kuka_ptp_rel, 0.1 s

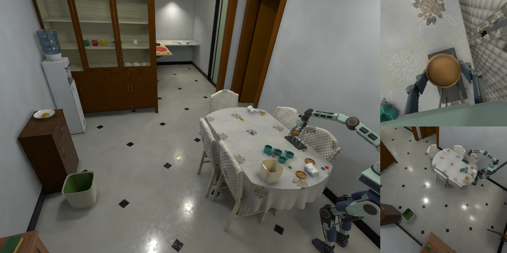R joints 12 75 42 39 -47 64 26, 779 -6 869, 20 -3 -98, -18 -98 -1, 87. Torso joints 366. Base. Camera -237 1845 2031, 73 -41 -55, -45 -89 6

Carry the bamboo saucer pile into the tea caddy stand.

PTP_REL {A1 -0.12, A2 0.83, A3 -0.35, A4 -0.19, A5 -0.03, A6 -0.75, A7 -0.01}
GRIP(77.5)
